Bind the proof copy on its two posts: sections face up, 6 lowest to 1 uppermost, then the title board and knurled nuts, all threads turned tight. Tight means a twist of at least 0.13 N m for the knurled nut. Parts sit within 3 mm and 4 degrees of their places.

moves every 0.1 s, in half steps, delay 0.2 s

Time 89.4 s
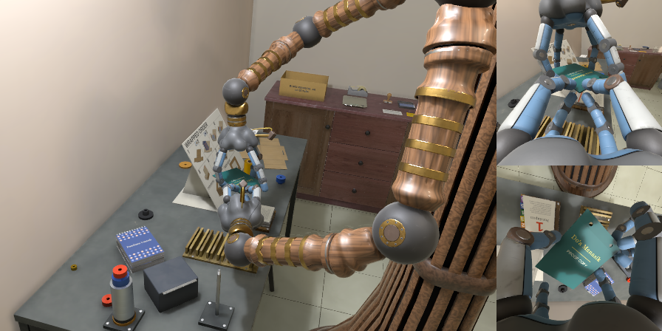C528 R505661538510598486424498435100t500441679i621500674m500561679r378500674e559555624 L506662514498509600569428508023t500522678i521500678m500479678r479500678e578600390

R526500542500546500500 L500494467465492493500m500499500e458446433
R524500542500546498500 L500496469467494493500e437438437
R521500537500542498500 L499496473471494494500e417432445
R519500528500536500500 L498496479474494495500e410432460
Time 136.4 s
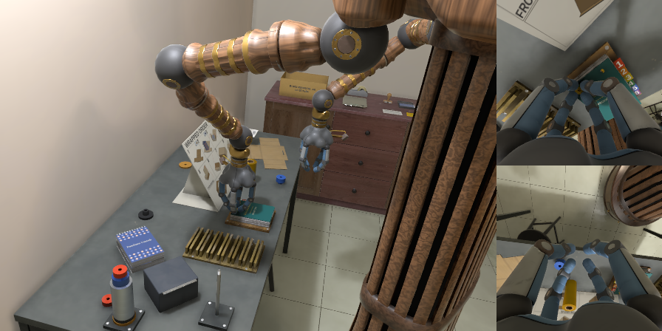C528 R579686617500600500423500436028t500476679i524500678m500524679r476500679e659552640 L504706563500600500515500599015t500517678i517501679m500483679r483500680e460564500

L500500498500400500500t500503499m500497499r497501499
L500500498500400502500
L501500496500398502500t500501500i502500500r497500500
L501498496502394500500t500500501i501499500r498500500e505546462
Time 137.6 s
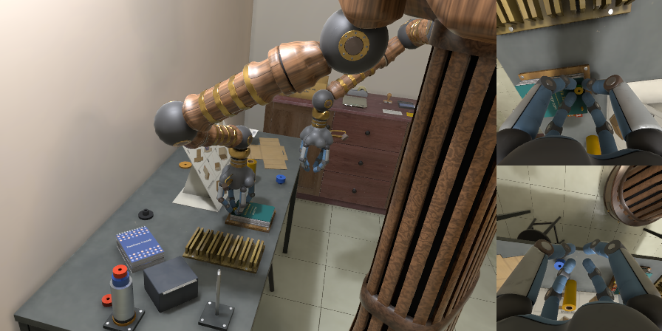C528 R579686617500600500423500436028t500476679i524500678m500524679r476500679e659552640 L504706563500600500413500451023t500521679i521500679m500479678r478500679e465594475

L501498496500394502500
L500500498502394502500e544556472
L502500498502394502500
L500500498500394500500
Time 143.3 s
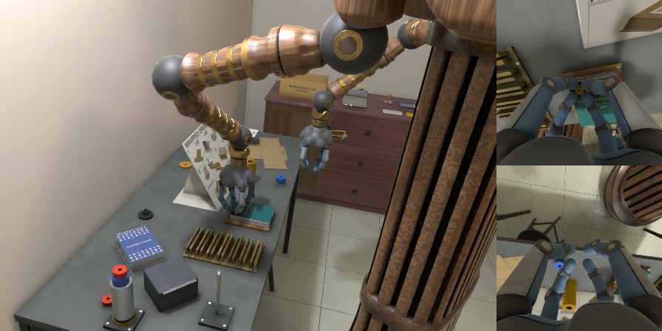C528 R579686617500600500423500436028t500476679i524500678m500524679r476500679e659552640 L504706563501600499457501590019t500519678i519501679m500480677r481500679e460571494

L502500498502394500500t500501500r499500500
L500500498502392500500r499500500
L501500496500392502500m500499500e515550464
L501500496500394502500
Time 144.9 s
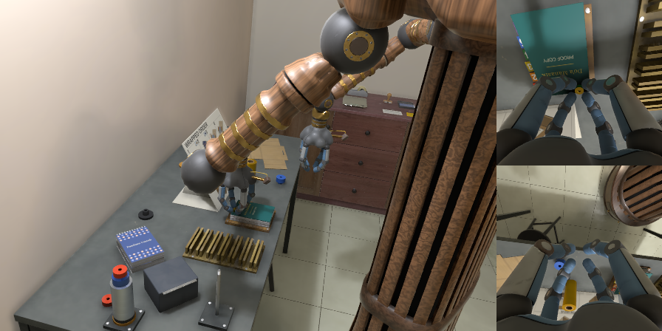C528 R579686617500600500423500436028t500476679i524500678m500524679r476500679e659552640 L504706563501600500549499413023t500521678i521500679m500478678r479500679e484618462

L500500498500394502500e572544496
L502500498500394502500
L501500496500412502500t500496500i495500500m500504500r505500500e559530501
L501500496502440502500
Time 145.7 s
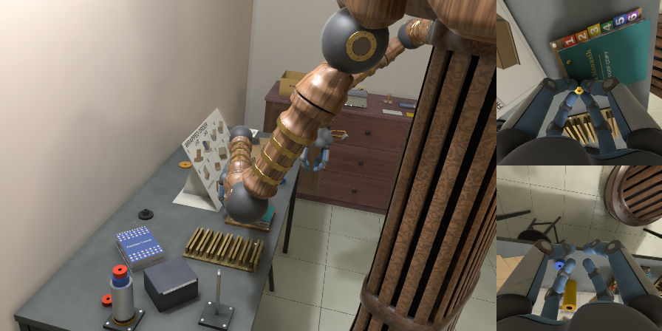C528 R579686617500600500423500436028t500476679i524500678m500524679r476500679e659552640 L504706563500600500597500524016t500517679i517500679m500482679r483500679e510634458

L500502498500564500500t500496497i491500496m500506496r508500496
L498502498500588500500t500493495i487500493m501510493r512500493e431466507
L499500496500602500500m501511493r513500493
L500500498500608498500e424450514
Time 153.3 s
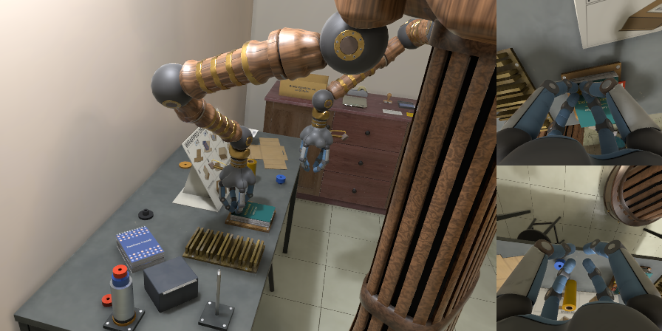C528 R579686617500600500423500436028t500476679i524500678m500524679r476500679e659552640 L504707563500600500474500597010t500514678i513497677m496484678r489510676e460573493

L501504494498552498500
Lt499487493i484510490m512516491
L501504494500506500500
Lt499487492i485511491
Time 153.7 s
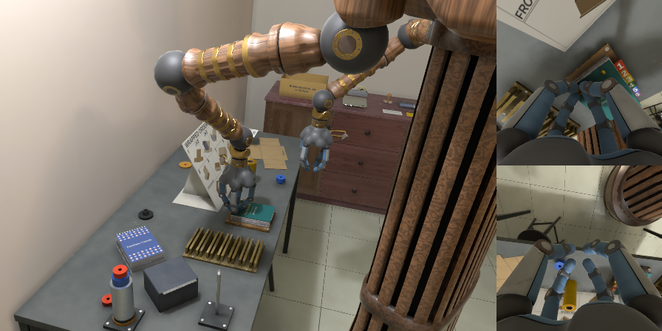C528 R579686617500600500423500436028t500476679i524500678m500524679r476500679e659552640 L504707563500600499520500598010t500514678i513497678m497484678r489510676e460567498

Lt499489493i487508492m509514492r508493496
R506498501 L501502496t500495497i494504497m504506497r503496498
R513498507500498500500 L501498496t500501500i500499500m499500500r500501500
R535496521500496500500e545508488 L499496496t500501500i500499500m499499500r499500500
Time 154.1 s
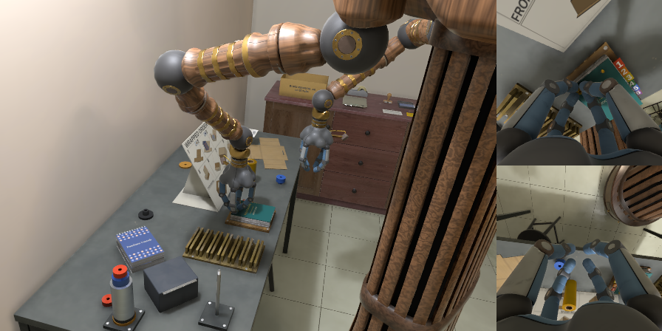C528 R579686617500600500423500436028t500476679i524500678m500524679r476500679e659552640 L504707563500600500522500598010t500514678i514499678m498484678r488510676e460567498

R560494538500492500500e573506482 L500494492500500500500t500501500i501500500m500498500r499500500
R585494553500490500500e574478484 L492478476500484500500t500501499i502500499m500498499r498499499
R600492562500490500500e570456485 L481458453500464500500t500502499i503500499m500497499r498499499
R605490569502488500500e564448484 L464446424500448500500t500502499m500499500r498499500
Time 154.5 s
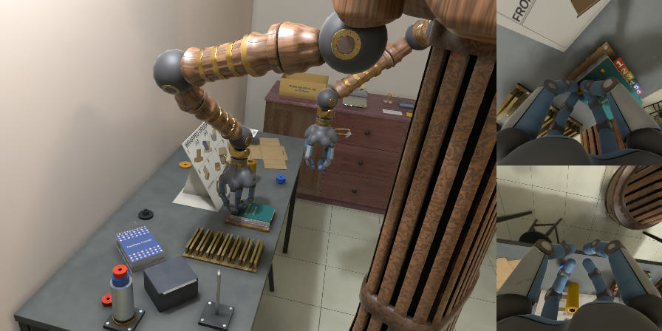C528 R586686622500600500425500434028t500476679i524500678m500524679r476500679e669552638 L504706563500600499522501598015t500517679i516498679m497483678r486511677e460566498

R605490569502488500500e583472470 L450442401500440500500i503501500m501499501r497496501
R605490569500488500500e611520444 L445442387500436500500t500502501i503502501m502499501r497496502
R608492570500490500500e615538431 L445444385500436498500m502499501r497493502
R610492571500490500500e582512447 L447456386500436500500r497494502
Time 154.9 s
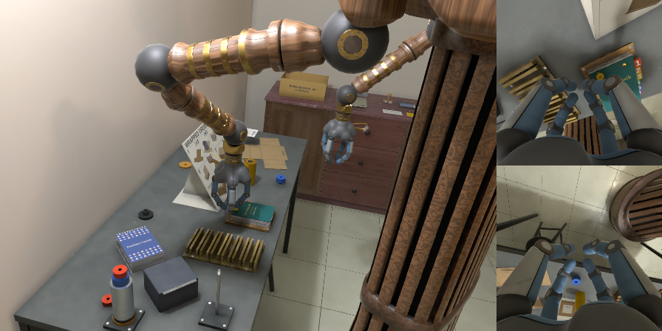C528 R608684638499600500432500427028t500476679i524500678m500524679r476500679e686543633 L497696548500600500487500599019t500519678i518498678m497481678r483509677e451560480

R607494570502488498500 L445470385498434500500
R594494563502488498500 L448486392498436500500m501500500r499498500
R577494552500490500500 L453496405498440500500
R552494535500494500500 L470500435498454500500
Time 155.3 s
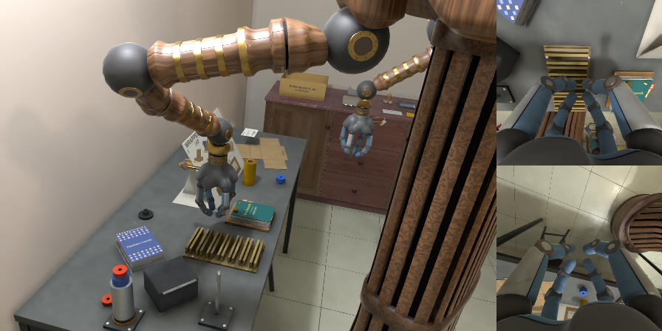C528 R632683654499600500438499422028t500476679i524500678m500524679r476500679e706545622 L485686524500600501441499581022t500521679i520500678m499480679r480501679e444555449

R529496518 L486500467498472500500
R511498506502498498500 L494500489500488500500
hold
L500500498
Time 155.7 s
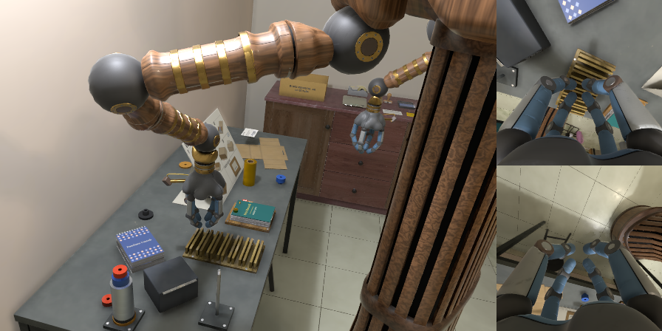C528 R644682662499600499442499419028t500476679i524500678m500524679r476500679e710543618 L478685510500600500417500556022t500521679i520500679m500480679r480501679e446556430

hold
hold
hold
hold
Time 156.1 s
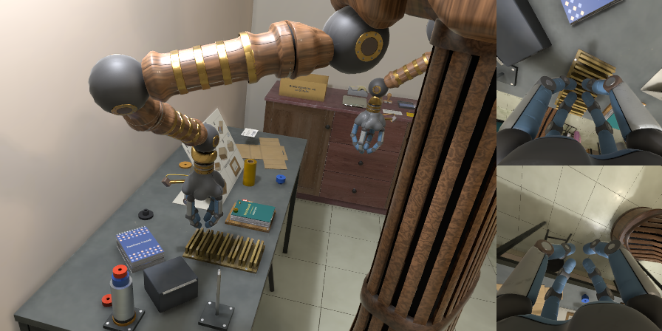C528 R644682663500600500442500418028t500476679i524500678m500524679r476500679e710543618 L478685510500600500416500555022t500521679i520500679m500480679r480501679e446556429

R501498496
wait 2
R499496496
B500498502
B500493507
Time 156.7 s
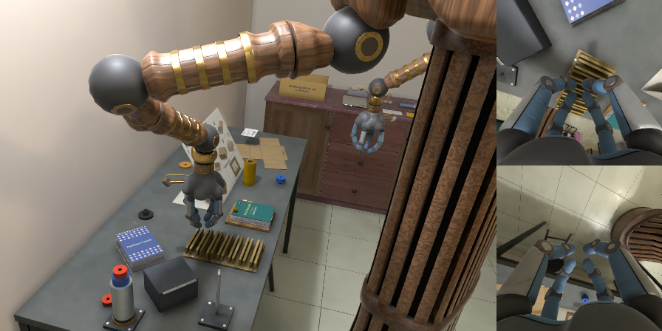C528 R645682662500600500442500418028t500476679i524500678m500524679r476500679e710543618 L478685510500600500416500555022t500521679i520500679m500480679r480501679e446556429

B500487514
B500481521
R504502501 B501475526
B501469532
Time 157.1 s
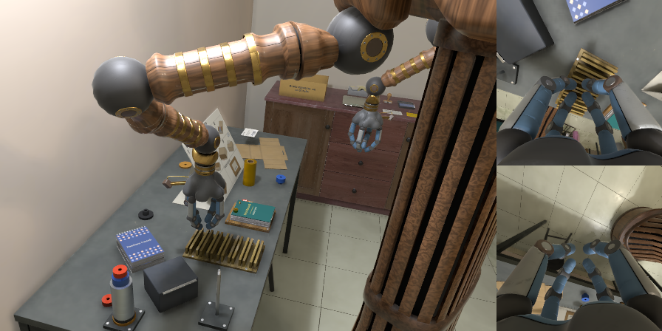C528 R641681665500600500445500417028t500476679i524500678m500524679r476500679e709543622 L480685508501600500415500553022t500521679i520500679m500480679r480501679e449556428

B501465538
B501460543
B502456548
B502452552
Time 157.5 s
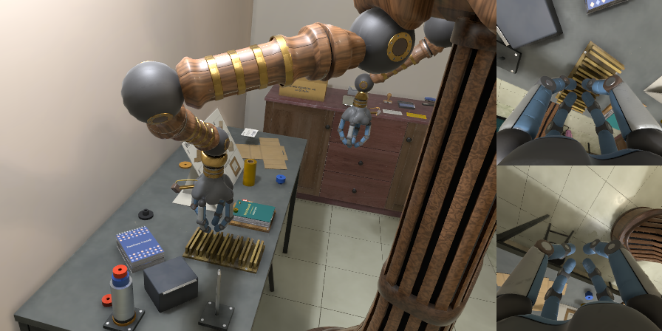C528 R631682678500600500454500411028t500476679i524500678m500524679r476500679e704543640 L487685505500600500410500543022t500521679i520500679m500480679r480501679e463556422

B503449556
B503445560
B504442563
B503440565
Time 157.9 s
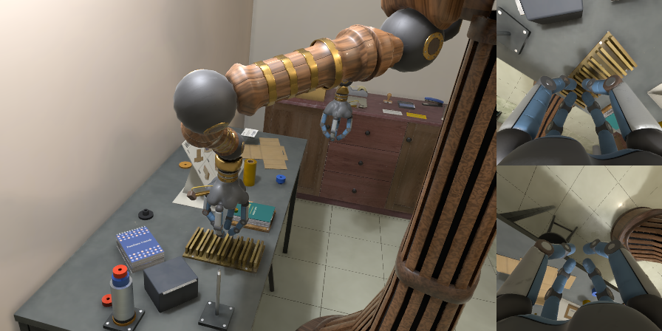C528 R612682695500600500469500405028t500476679i524500678m500524679r476500679e690543668 L498685500500600500404500528022t500521679i520500679m500480679r480501679e487556415

B504439566
B504438568
B504437568
B504437568
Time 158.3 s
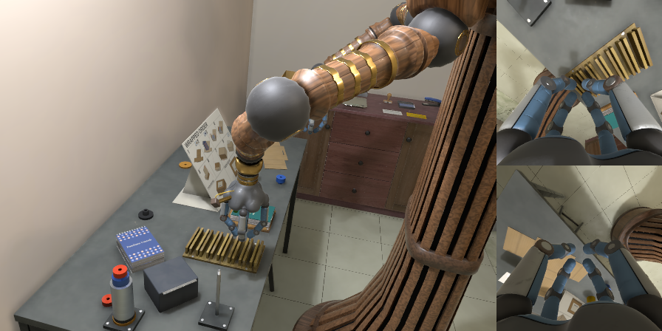C528 R586682711500600500488500401028t500476679i524500678m500524679r476500679e668543700 L512685498500600500400500509022t500521679i520500679m500480679r480501679e518556411

B504438568
B504439567
B503441564
B503443562
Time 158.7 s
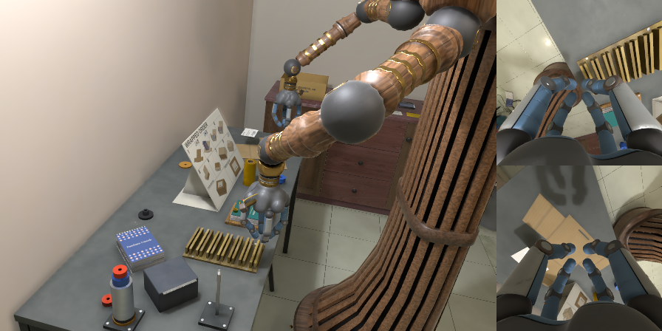C528 R555682722500600500509500400028t500476679i524500678m500524679r476500679e638543728 L527685498500600500401500488022t500521679i520500679m500480679r480501679e550556415

B503446559
B503449556
B502453551
B501457547
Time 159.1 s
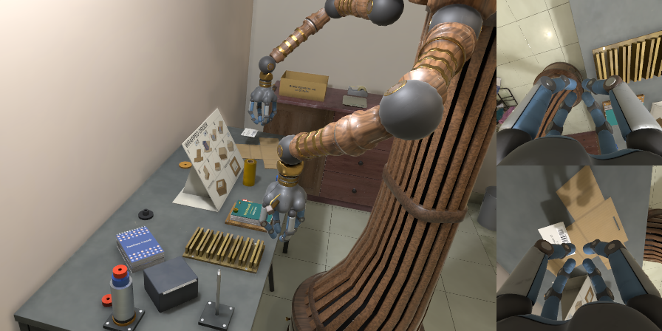C528 R526682726500600500527500404028t500476679i524500678m500524679r476500679e605543747 L540685500500600500405500470022t500521679i520500679m500480679r480501679e579556423

B501461542
B501466537
B501471531
B501477525
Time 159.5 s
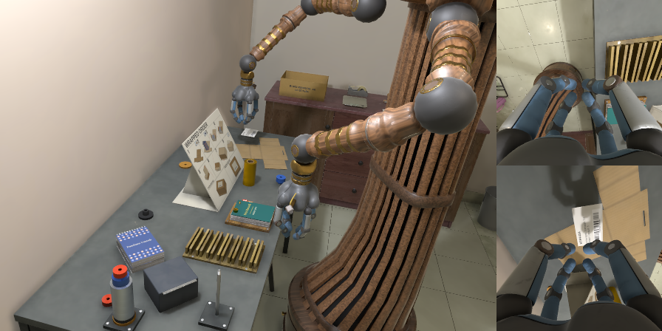C528 R505682725500600500540500408028t500476679i524500678m500524679r476500679e579543758 L549685504500600500410500457022t500521679i520500679m500480679r480501679e600556434

B501482519
B500488513
B500494507
hold
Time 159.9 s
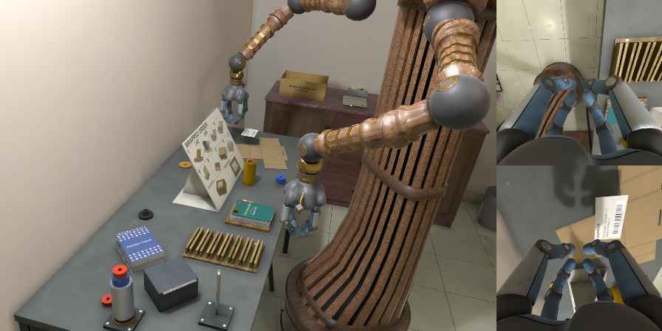C528 R494682724500600500547500411028t500476679i524500678m500524679r476500679e564543762 L554685506500600500413500451022t500521679i520500679m500480679r480501679e611556441

hold
hold
hold
hold
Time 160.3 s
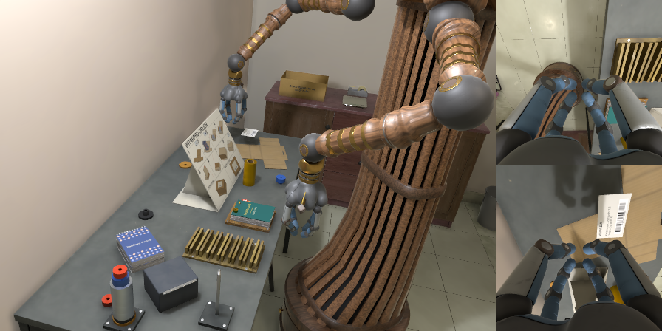C528 R493682723500600500547500412028t500476679i524500678m500524679r476500679e561542763 L555685506500600500413500450022t500521679i520500679m500480679r480501679e612556442

R491498494500498500500
R474498487500496500500
R443498470500494500500
R413496456500492500500
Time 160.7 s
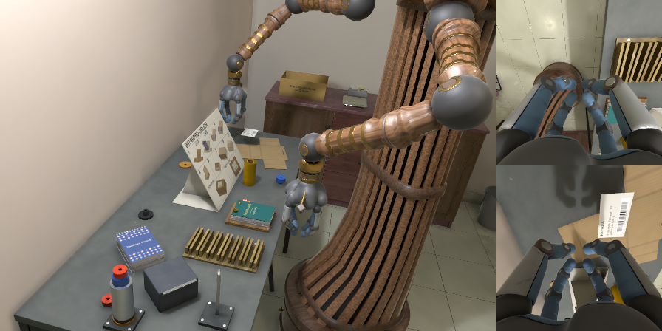C528 R491682723500600500548500412028t500476679i524500678m500524679r476500679e561543762 L554685507500600500413500450022t500521679i520500679m500480679r480501679e612556442

R396496447500490500500e409524443
R390500446502490500500e407526435
R388510447502490502500e410536427
R392526448500492502500e418550421
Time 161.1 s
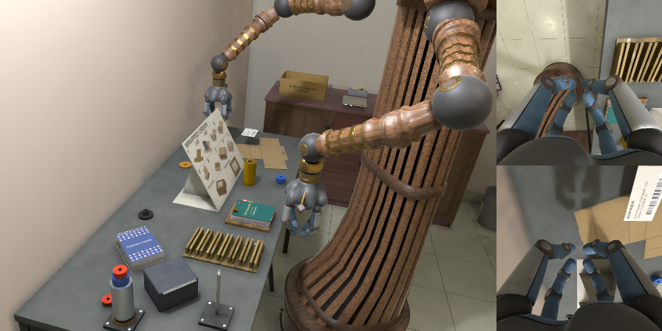C528 R471682714501600500554499416028t500476679i524500678m500524679r476500679e547547754 L554685506500600500413500450022t500521679i520500679m500480679r480501679e612556442

R401552452500492502500e422566409
R416576459502492502500
R448586473502494502500
R480584490
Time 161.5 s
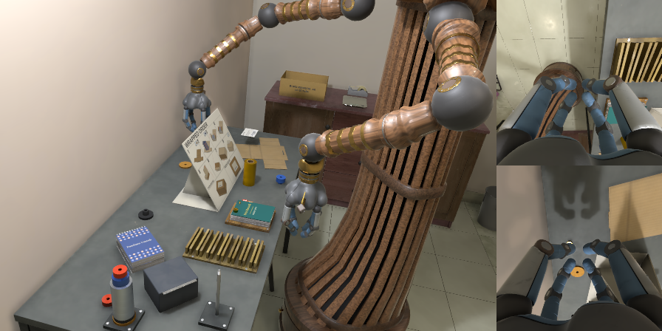C528 R448691703501600499559498419028t500476679i524500678m500524679r476500679e529557737 L554685506500600500413500450022t500521679i520500679m500480679r480501679e612556442

R498564500
R504538503e493528472
R504516503
hold
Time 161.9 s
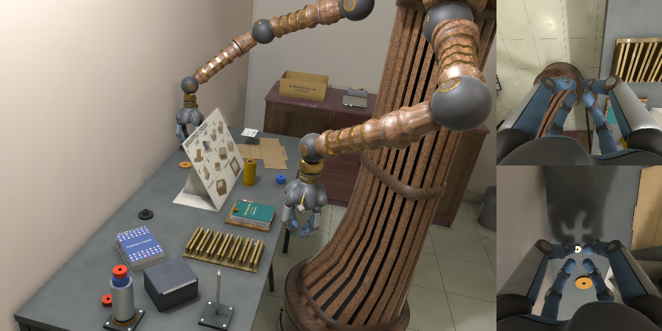C528 R443707700501600499560499420028t500476679i524500678m500524679r476500679e524573723 L554685506500600500413500450022t500521679i520500679m500480679r480501679e612556441

hold
hold
hold
hold
R502500498
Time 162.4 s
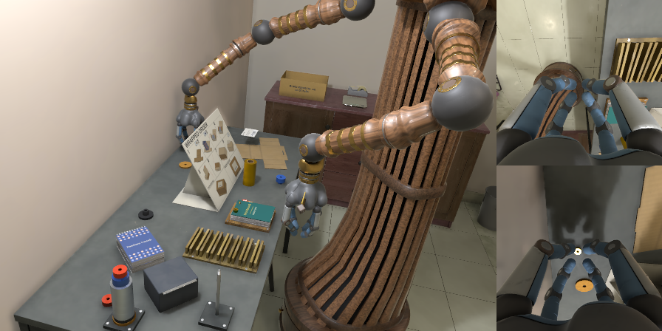C528 R443708700500600500561500420028t500476679i524500678m500524679r476500679e524574722 L554685506500600500413500450022t500521679i520500679m500480679r480501679e612556442

R501502496
R500508492
R498514491
R498520491502498502500
R499520494
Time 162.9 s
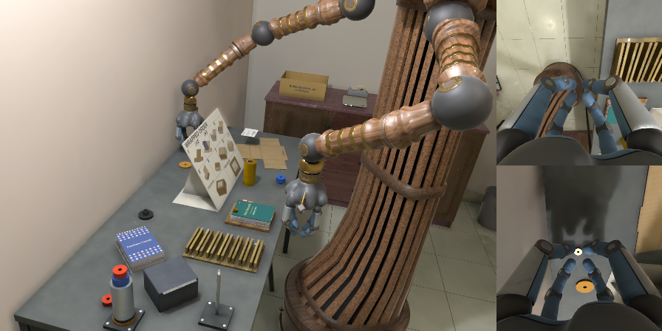C528 R443710699500600500560499420028t500476679i524500678m500524679r476500679e523575721 L554685506500600500413500450022t500521679i520500679m500480679r480501679e612556442

R501518496
R500518498
R500512498
R502506498
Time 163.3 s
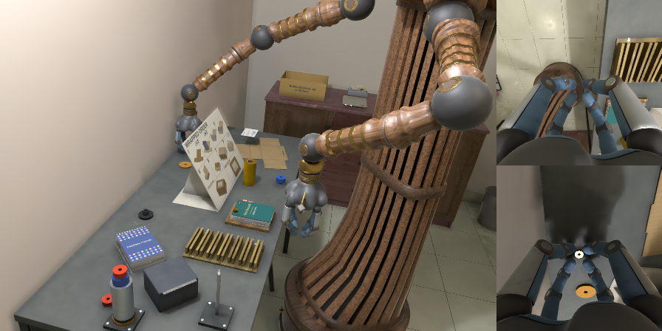C528 R442715698500600500561500421028t500476679i524500678m500524679r476500679e523579717 L554685506500600500413500450022t500521679i520500679m500480679r480501679e612556442

hold
hold
Rt500506500i496500500m500496500r505500500
hold
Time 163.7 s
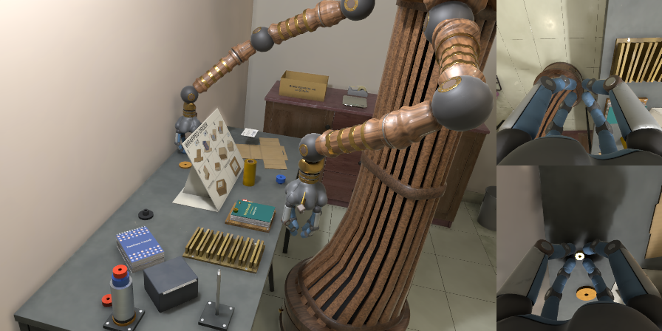C528 R442716698499600500561501421027t500477679i524500678m500524679r476500679e523581716 L554685506500600500413500450022t500521679i520500679m500480679r480501679e612556442

Rt500506500i496500500m500495500r505500500
Rt500506500i495500500m500495500r506500500
Rt500506500m500495500r505500500
Rt500502500i495500500m500498500r506500500
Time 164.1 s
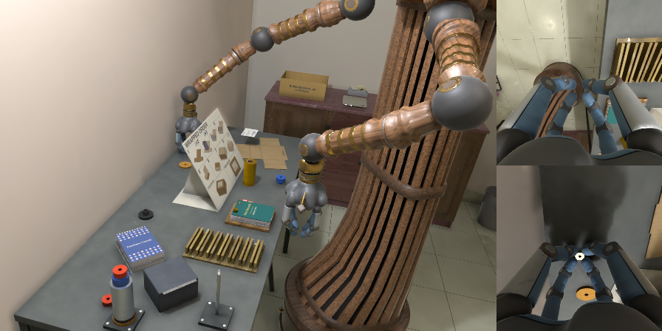C528 R442716698499600500561501421017t500483679i520500679m500519679r481500679e523581716 L554685506500600500413500450022t500521679i520500679m500480679r480501679e612556442

Rt500500499i495500500m500500499r501500499
Rt500504498i498500499m500496498r504500498
Rt500506497i496500497m500493497r506500497
Rr507500497
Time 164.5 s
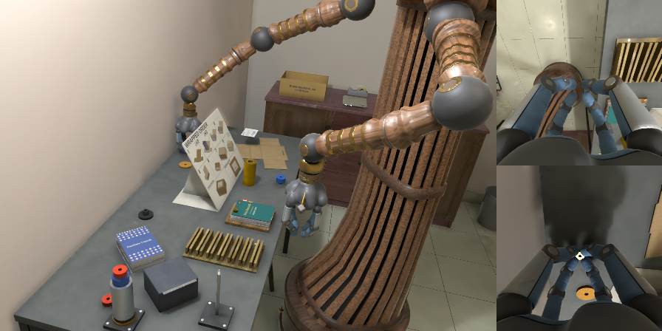C528 R442716698499600500561501421014t500485680i516500680m500519679r483500680e523580716 L554685506500600500413500450022t500521679i520500679m500480679r480501679e612556442

Rt500505498
hold
hold
R504494499
R504484499
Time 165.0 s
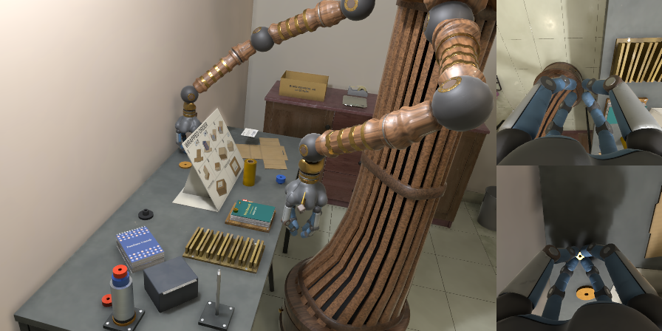C528 R442716698499600500561501421012t500486680i517500679m500518679r484500680e523581716 L554685506500600500413500450022t500521679i520500679m500480679r480501679e612556442

R502458500
R502428500e494448531
R502394500e495424546
R502372498e497412548
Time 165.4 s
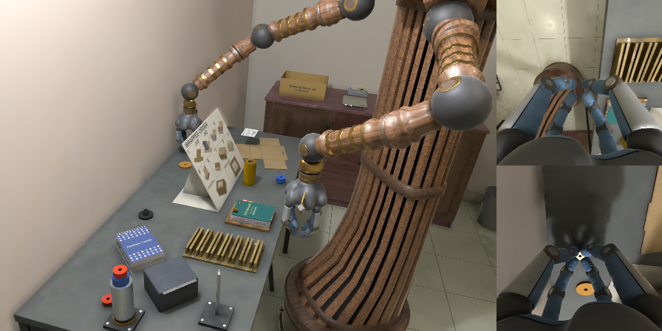C528 R442710698499600501561501421012t500486680i517500679m500518680r484500680e523578719 L554685506500600500413500450022t500521679i520500679m500480679r480501679e612556442

R505360495e503406547
R509356485e502406539
R516354472e502406531
R523354458e507402526
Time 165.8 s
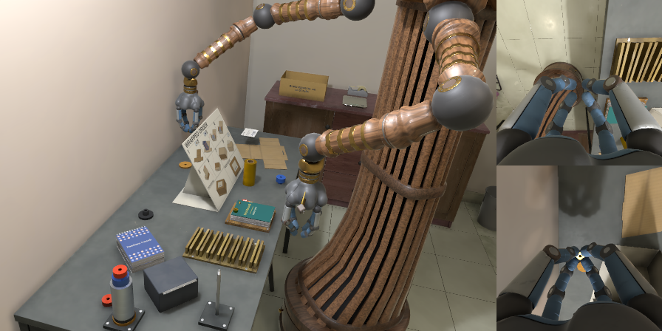C528 R442683697498600501561502421012t500486680i517500679m500518680r484500680e524558731 L554685506500600500413500450022t500521679i520500679m500480679r480501679e612556442

R534358439498498498500e501408515
R544364423498496498500e499412506 Le496504501
R553386406498490498500e493424493
R555410397498484498500e487440483
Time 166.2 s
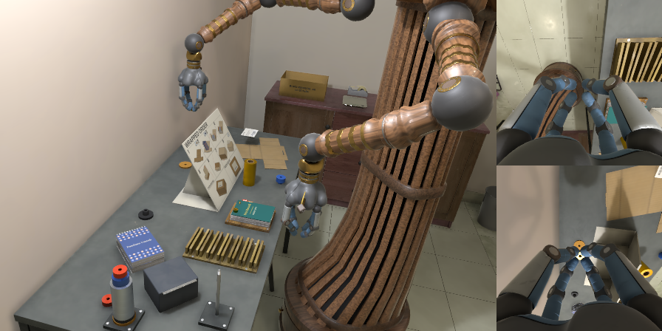C528 R448653687498600501562501421012t500486680i517500679m500518680r484500680e526536738 L554685506500600500413500450022t500521679i520500679m500480679r480501679e612556441

R560446392499480496500e475468471
R558472389498476498500e469484463
R561490388498474498500e463500458
R560496392500474498500e462502454
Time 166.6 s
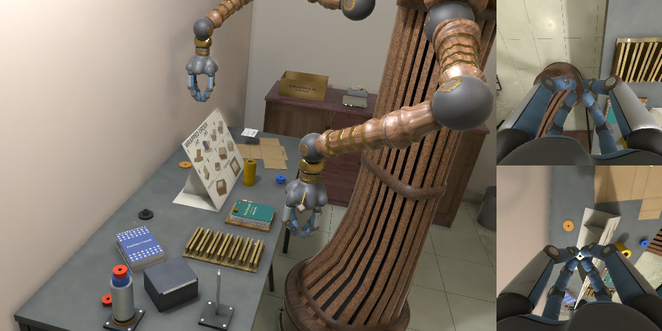C528 R460637665499600500571501430012t500486680i517500679m500518680r484500680e525521736 L554685506500600500413500450022t500521679i520500679m500480679r480501679e612556442

R562498392500474500500e458504445
R562498392498472500500e458506443
R560496392498472500500e457506439
R562500392498474498500e455514430
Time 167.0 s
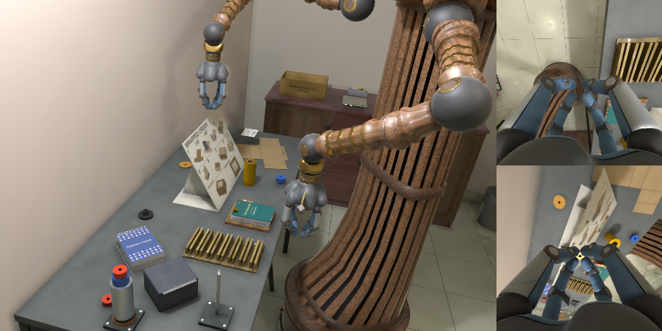C528 R473636641499600501584501445012t500486680i517500679m500518680r484500680e517520727 L554685506500600500413500450022t500521679i520500679m500480679r480501679e612556441

R562500392498474498500e454516422
R560502394500474500500e457518420
R560516394500474500500t500504498i496499498r506501497e458526414
R560534394498474500500e460538404
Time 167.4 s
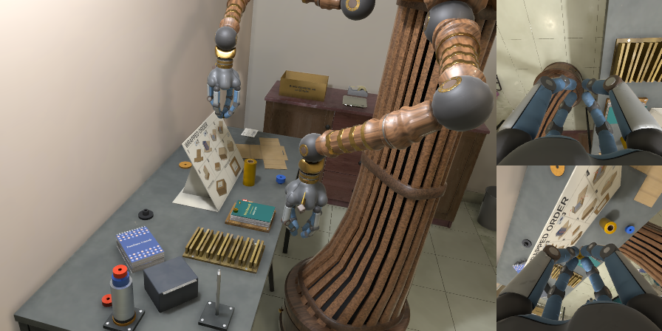C528 R486636618500600500593500463012t500486680i517500679m500518680r484500680e508521712 L554685506500600501413500450022t500521679i520500679m500480679r480501679e612556442

R559562395498474500500e461558397
R559588399498474500500e469578388
R553606408498474500500e478586392
R546614419498474502500e489588400
